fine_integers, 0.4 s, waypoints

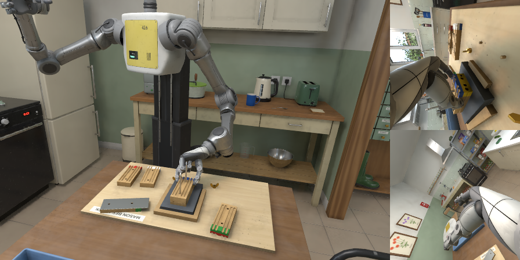R 556 -82 1474, 5 100 -3, 98 -6 -18, 104, tips 9 -10 133, 25 112 135, 7 113 135, -11 113 131. L 330 440 847, 72 27 -64, -36 93 -1, 35, tips 13 -14 134, 17 -82 135, 7 -48 68, -11 -47 60. Camera 1005 912 1370, -78 -51 -35, -56 83 4
55570,-8151,147444,-13486,-10642,-10980,10370,876,-994,13308,2490,11222,13493,654,11266,13535,-1139,11305,13135,33019,43990,84749,-4236,22356,1813,3489,1262,-1415,13383,1721,-8212,13542,672,-4838,6766,-1064,-4685,6026

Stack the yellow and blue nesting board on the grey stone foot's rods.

55571,-8054,147485,-13478,-10645,-10989,10370,877,-993,13308,2491,11221,13493,655,11266,13535,-1140,11305,13136,33004,44066,84737,-4221,22426,1913,3655,1262,-1316,13383,1720,-8374,13549,671,-4789,6806,-1062,-4616,6060
